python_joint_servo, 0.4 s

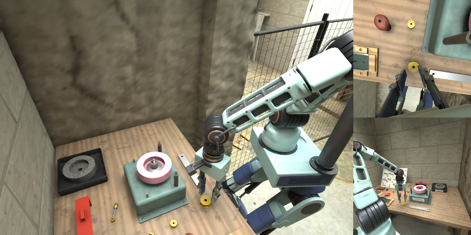R joints -89 33 -69 127 -136 -49 -54, 345 194 882, -1 1 -100, 71 -70 -1, 39. Torso joints 306. Base. Camera 474 648 1527, -3 -82 -58, -100 4 0
arm.servo_j([-1.548, 0.584, -1.203, 2.216, -2.374, -0.859, -0.946])
arm.gripper.move(0.039)
torso.move(0.306)
base.move(0.000, 0.000, 0.000)

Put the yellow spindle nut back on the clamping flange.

arm.servo_j([-1.540, 0.586, -1.191, 2.226, -2.360, -0.843, -0.956])
